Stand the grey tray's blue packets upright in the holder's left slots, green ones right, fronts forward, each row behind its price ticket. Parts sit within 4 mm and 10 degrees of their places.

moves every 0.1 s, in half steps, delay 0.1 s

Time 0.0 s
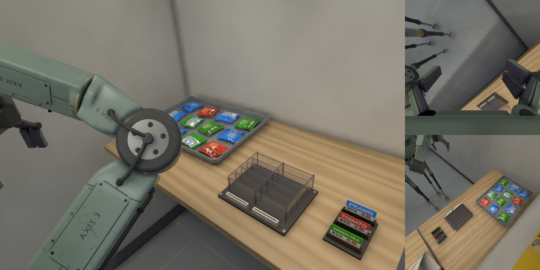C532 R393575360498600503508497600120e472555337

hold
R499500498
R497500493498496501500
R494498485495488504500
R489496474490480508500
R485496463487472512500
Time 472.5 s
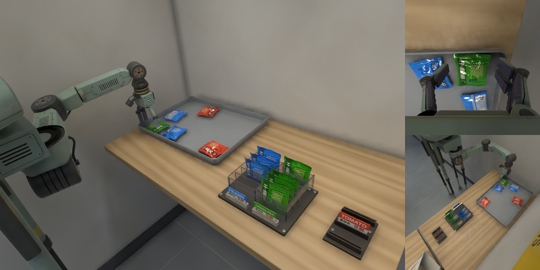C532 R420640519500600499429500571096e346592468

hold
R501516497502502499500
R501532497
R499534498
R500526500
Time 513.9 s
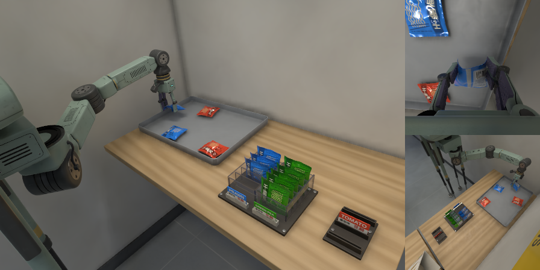C532 R443636542500600500417500556057e381589477

R541418421502438495500
R541422421505438491500
R544428422509438485500
R546430417511436480500
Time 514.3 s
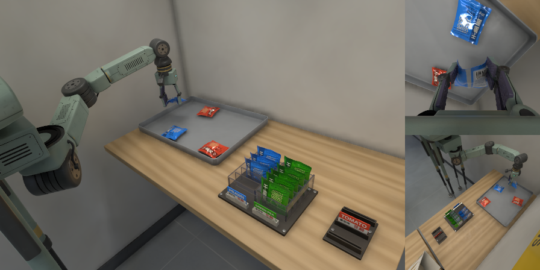C532 R451620526504600505401504516057e376582475

R545442410510438477500
R550454404507438475500
R552472399505438474500e477484490
R553484396505438470500
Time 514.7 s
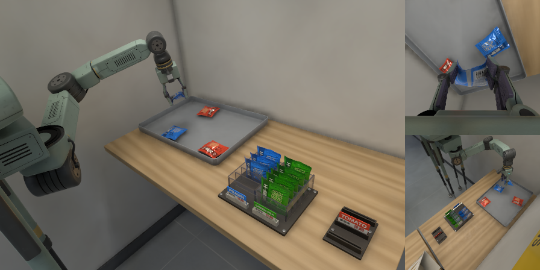C532 R462609505517597518408522467057e367574472

R552494395502440469500
R552496395500442468500
R554496394499442466500
R554496394498444464500e520480496
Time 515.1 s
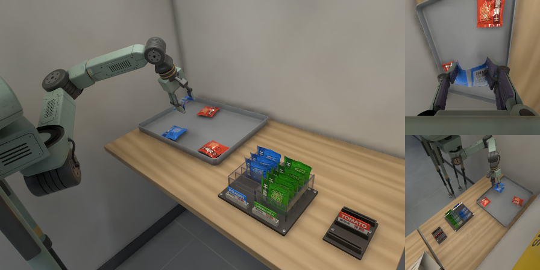C532 R471608485527592529433540437057e366571471

R551496397496446463500e539506510
R551496397495446461500e550504512
R553496396493448457500e568508513
R551496397492450458500e581510512
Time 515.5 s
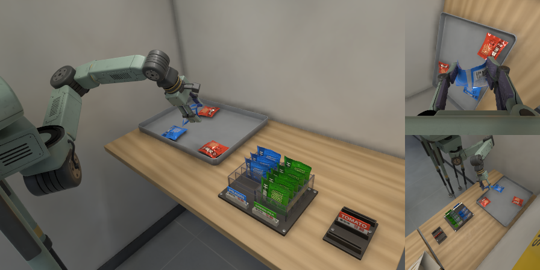C532 R483607460540582541481551416057e377569472

R551496397488450455500e592498504
R551496397488452455500e599478490
R550496395487454453500e606470480
R550496395484456450500
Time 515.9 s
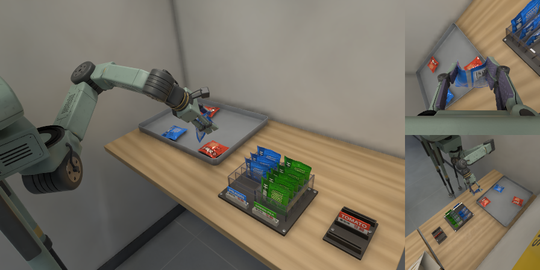C532 R493606441548573549521545413057e392568471

R550496400484458450500
R551496397482460451500
R551496397481462449500
R550498400483466448500
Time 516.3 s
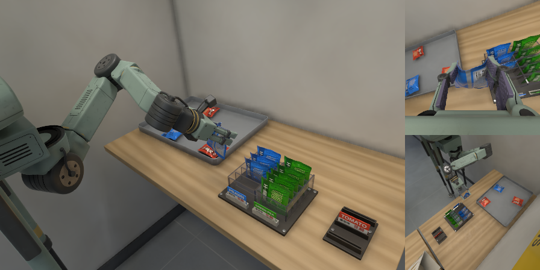C532 R503605419556560557558520421057e418562463

R555514406493478457500
R554530422503490471500
R542548461510498481500
R530554499510500487500
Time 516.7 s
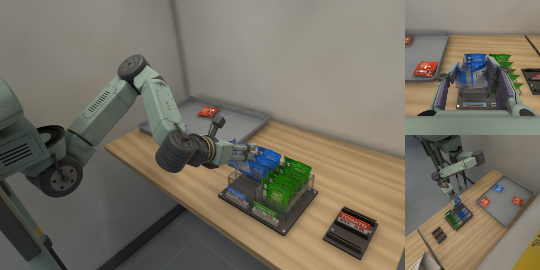C532 R514609401562546563571499430057e442561447

R513538512
R505514507
hold
R498500501
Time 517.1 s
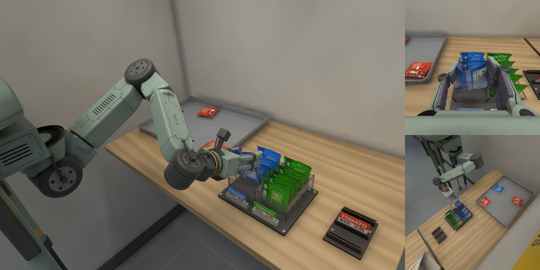C532 R517615403564541565571499430057e447564444

hold
hold
hold
hold
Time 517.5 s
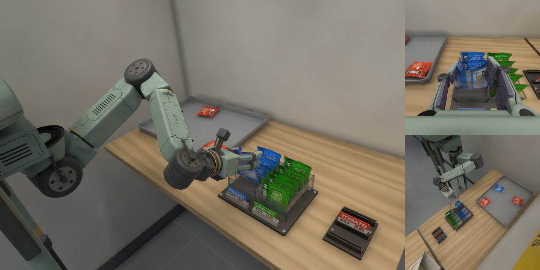C532 R516615403564541565571499430057e446564444

hold
hold
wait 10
R502512499502502504500
R502522499501502508500
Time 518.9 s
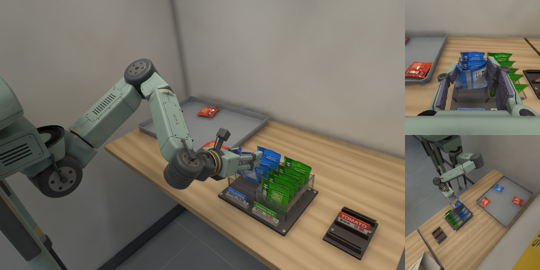C532 R516615403564541565571499430057e446564444

R501526497502502510500
R501526497499504509500
R499532498
R498534501498500501500
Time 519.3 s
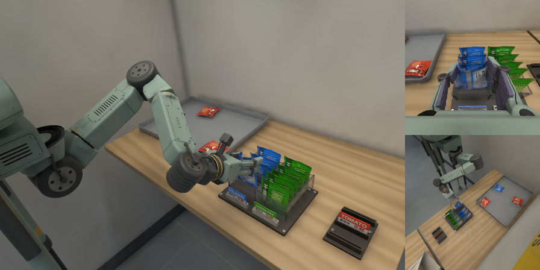C532 R517620402563544564570504428057e448566444

R496536500497498499500
R494534500497498497500
R494528502496498495500
R494518502497498497513
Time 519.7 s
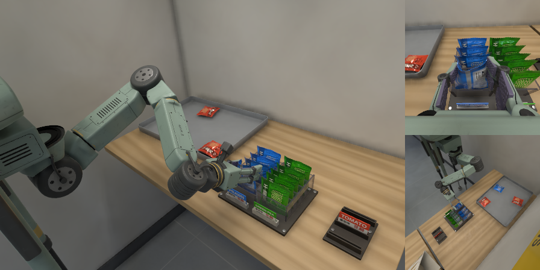C532 R516627402563545563570503429057e450570444

R495508504499498498500
R495502504499498498529
R497500503500500500500
R498500501501502502500
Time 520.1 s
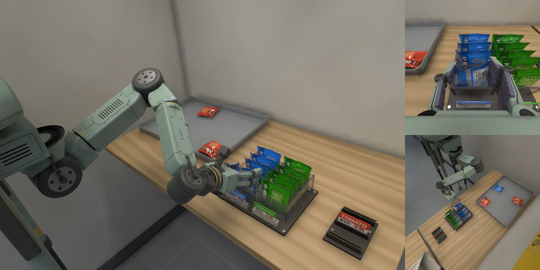C532 R515630403563545564571500430069e450572445

hold
R500500500
hold
hold
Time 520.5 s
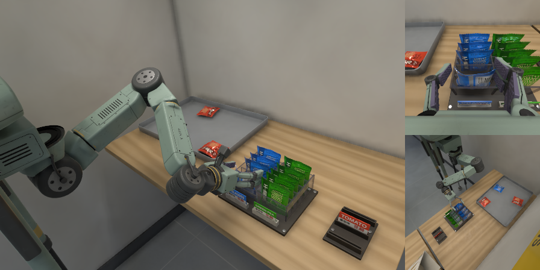C532 R515630403563545563571501429086e449572445

hold
hold
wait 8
R489494489
R481490480
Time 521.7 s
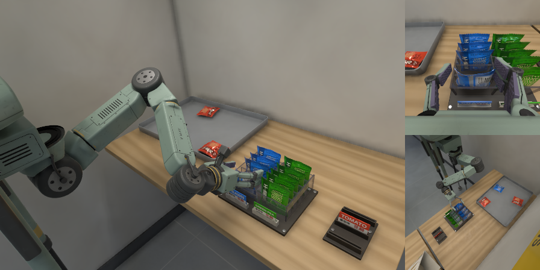C532 R515630403563545563571501429086e449572445

R476488473
R477488475499500503500
R482484483489498511500
R490480491480498521500
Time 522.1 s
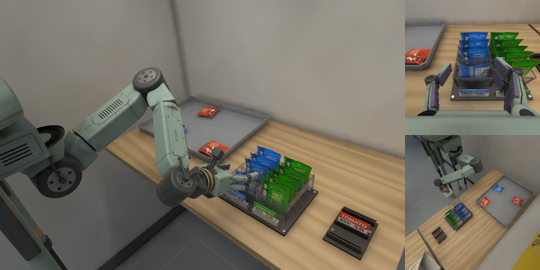C532 R509627398561549562571501429086e450571444

R494480496474500526500
R496480495471498525500
R496478495460484514500e477500522
R496478495452468504460e477492518
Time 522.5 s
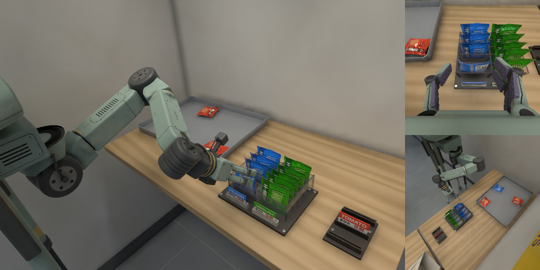C532 R508623397551568553572500430086e446572449

R499478498445454498460e483506518
R503480501445446498460e484502515
R509484507448440500465e485494510
R513488510451438501500
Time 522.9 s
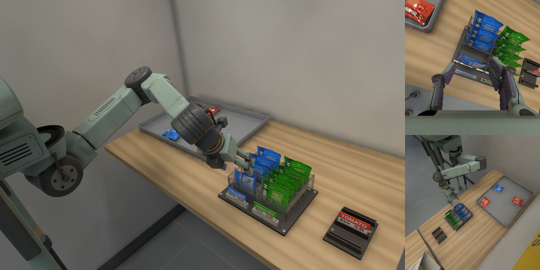C532 R509618397533587535592477470062e442571453

R514494514454436504500
R517500515456436509500e497510508
R517502515460434512500e496496502
R516504513465432514500e502502499
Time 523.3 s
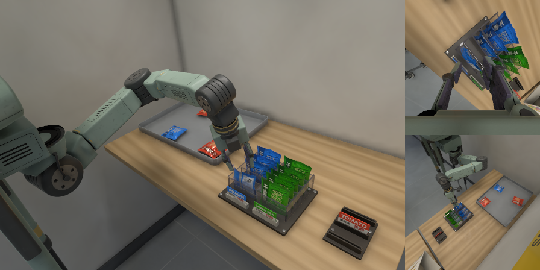C532 R512617399518597519597479516044e441574454

R513510512468430517500e508514499
R513514510471434518500e506506498
R506518504483450511500e493474494
R502518499493466505500e474412478
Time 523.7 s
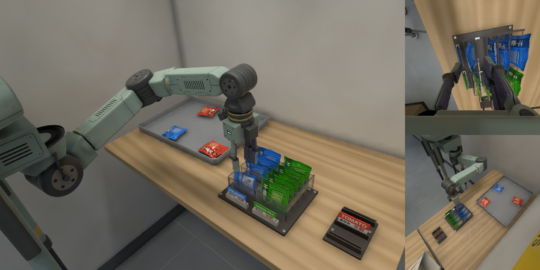C532 R514620402500600501578499562044e442575454

R498520501500482500500e472408475
R500526504e483452485
R499536503500498500500e495490498
R501536502
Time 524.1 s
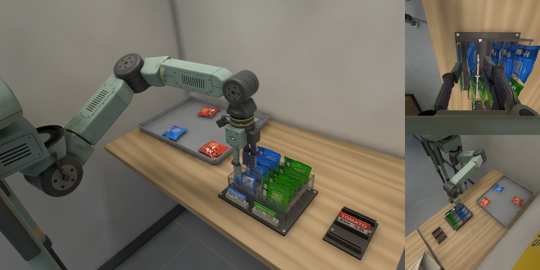C532 R514625402499600500571500571044e438561450

R500528500e500500500
R499520498499500498464e499498498
R500512500
hold
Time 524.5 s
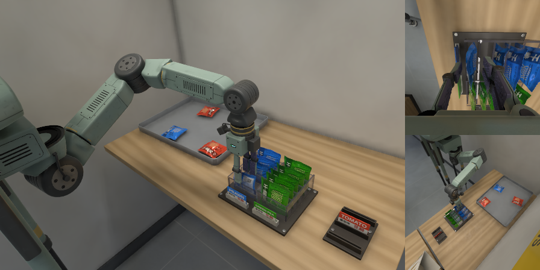C532 R514631402500600500570500571044e438561450

hold
hold
hold
hold
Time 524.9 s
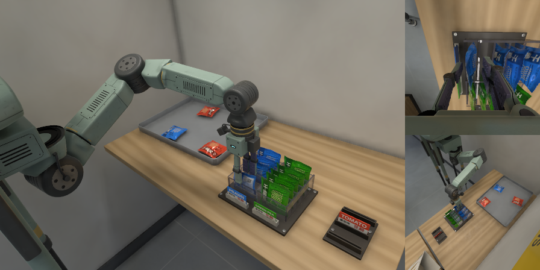C532 R514631402500600500570500571038e438561450

hold
hold
hold
hold
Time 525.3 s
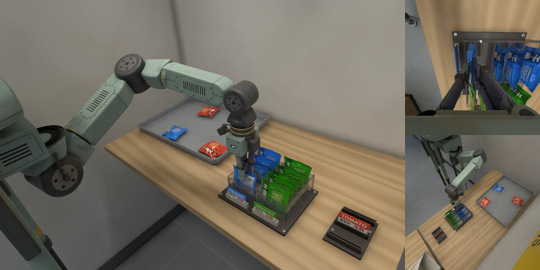C532 R514631402500600500570500571007e438561450

R500500500500500500497
hold
hold
hold
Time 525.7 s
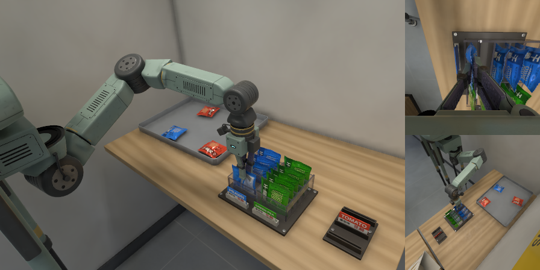C532 R514631402500600500570500571002e438561450

hold
hold
hold
hold
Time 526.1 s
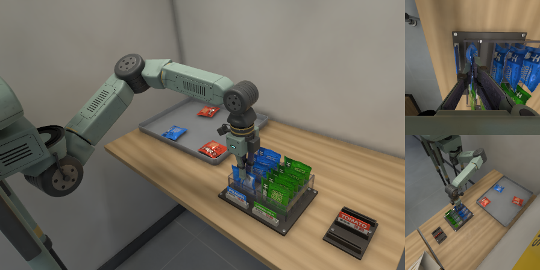C532 R514631402500600500570500571002e438561450

R500498500
R500494500
R500484500
R500462500e500498500
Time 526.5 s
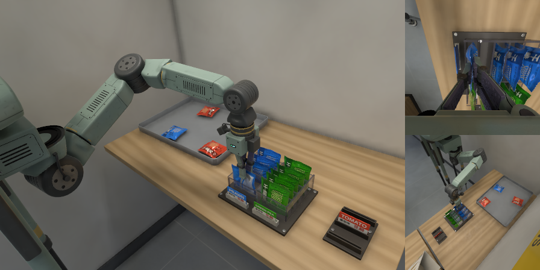C532 R514630402500600500570500571002e438561450

R500442500e500498500
R500432500e502502499
R500434500500502500500e503498497
R500456500500512500500
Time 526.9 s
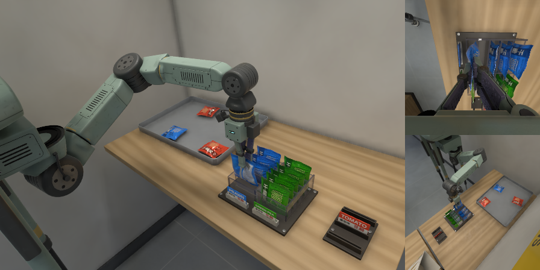C532 R514616402500600500570500571002e438561450

R500476500500524500500
R499494498501550502500
R502498499500574500500
R500500500500590500500
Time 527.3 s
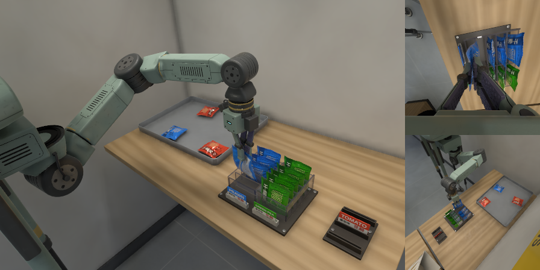C532 R514613402499600500587501550002e438561450

R500500500500598500500
R500500500500602500500
R500502500500602500500
R500500500500606500500
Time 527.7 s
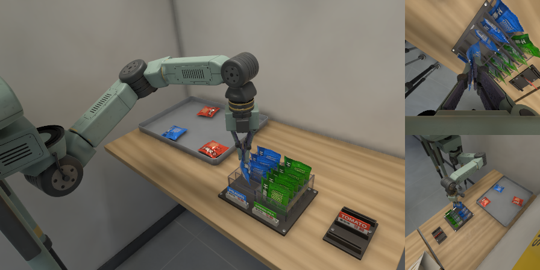C532 R514613402500600500598500481002e440566451

R500500500500604500500
R500500500500604500500
R500502500500606500500
R500500500500606500500
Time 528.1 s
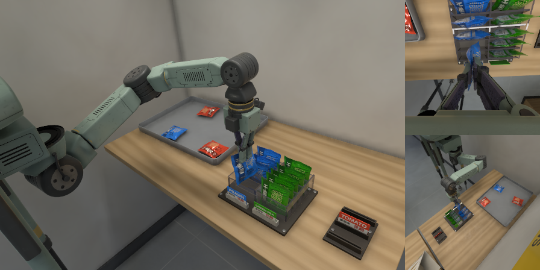C532 R514613402500600501550501414002e442572452

R500500500500602500500
R499500498500602500500e502514504
R499500498500602500500e494496502
R500500500500598500500
